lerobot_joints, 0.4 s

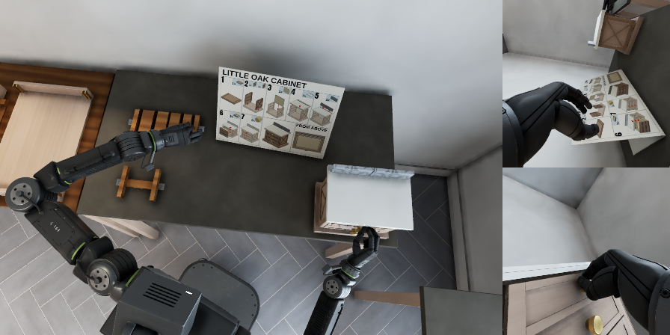R joints -8 29 8 115 88 13 -6, 533 -337 1052, 92 40 0, 30 -68 67, 0, tips 21 42 99, 17 44 102, 4 49 103, -8 33 49, -18 33 44. L joints 118 85 -112 124 85 -25 -30, 518 270 1121, 71 0 -71, -36 86 -35, 28, tips 13 -19 104, 20 -59 105, 5 -60 106, -8 -34 55, -18 -33 50. Torso joints 721. Base. Camera 212 -110 2087, 29 16 -94, 50 -87 1
{"right_j1.pos": -7.9, "right_j2.pos": 29.5, "right_j3.pos": 7.9, "right_j4.pos": 114.7, "right_j5.pos": 87.7, "right_j6.pos": 12.5, "right_j7.pos": -5.8, "right_grip.pos": 0, "right_thumb_x.pos": 20.5, "right_thumb_y.pos": 41.7, "right_thumb_z.pos": 98.6, "right_index_x.pos": 17.3, "right_index_y.pos": 43.8, "right_index_z.pos": 102.0, "right_middle_x.pos": 3.9, "right_middle_y.pos": 48.8, "right_middle_z.pos": 103.1, "right_ring_x.pos": -7.8, "right_ring_y.pos": 33.5, "right_ring_z.pos": 48.9, "right_little_x.pos": -17.6, "right_little_y.pos": 32.7, "right_little_z.pos": 44.2, "left_j1.pos": 118.4, "left_j2.pos": 85.4, "left_j3.pos": -111.9, "left_j4.pos": 123.6, "left_j5.pos": 85.4, "left_j6.pos": -25.3, "left_j7.pos": -30.1, "left_grip.pos": 35, "left_thumb_x.pos": 12.6, "left_thumb_y.pos": -19.0, "left_thumb_z.pos": 104.4, "left_index_x.pos": 19.7, "left_index_y.pos": -59.2, "left_index_z.pos": 105.1, "left_middle_x.pos": 5.1, "left_middle_y.pos": -59.8, "left_middle_z.pos": 105.6, "left_ring_x.pos": -8.4, "left_ring_y.pos": -34.2, "left_ring_z.pos": 55.2, "left_little_x.pos": -18.2, "left_little_y.pos": -32.7, "left_little_z.pos": 49.9, "t1.pos": 721.0, "forward.pos": 0.0, "left.pos": 0.0, "turn_left.pos": 0.0}

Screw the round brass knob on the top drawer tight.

{"right_j1.pos": -8.2, "right_j2.pos": 30.8, "right_j3.pos": 6.7, "right_j4.pos": 115.8, "right_j5.pos": 102.7, "right_j6.pos": 14.3, "right_j7.pos": -16.8, "right_grip.pos": 0, "right_thumb_x.pos": 13.1, "right_thumb_y.pos": 32.9, "right_thumb_z.pos": 102.8, "right_index_x.pos": 19.7, "right_index_y.pos": 47.9, "right_index_z.pos": 104.6, "right_middle_x.pos": 4.7, "right_middle_y.pos": 46.5, "right_middle_z.pos": 103.9, "right_ring_x.pos": -7.9, "right_ring_y.pos": 34.7, "right_ring_z.pos": 46.2, "right_little_x.pos": -17.6, "right_little_y.pos": 33.7, "right_little_z.pos": 42.2, "left_j1.pos": 118.4, "left_j2.pos": 85.3, "left_j3.pos": -111.9, "left_j4.pos": 123.5, "left_j5.pos": 85.5, "left_j6.pos": -25.2, "left_j7.pos": -30.2, "left_grip.pos": 35, "left_thumb_x.pos": 12.7, "left_thumb_y.pos": -18.3, "left_thumb_z.pos": 104.4, "left_index_x.pos": 19.7, "left_index_y.pos": -59.2, "left_index_z.pos": 105.2, "left_middle_x.pos": 5.1, "left_middle_y.pos": -60.6, "left_middle_z.pos": 105.6, "left_ring_x.pos": -8.5, "left_ring_y.pos": -34.8, "left_ring_z.pos": 55.0, "left_little_x.pos": -17.5, "left_little_y.pos": -32.8, "left_little_z.pos": 49.2, "t1.pos": 721.1, "forward.pos": 0.1, "left.pos": 0.0, "turn_left.pos": 0.0}
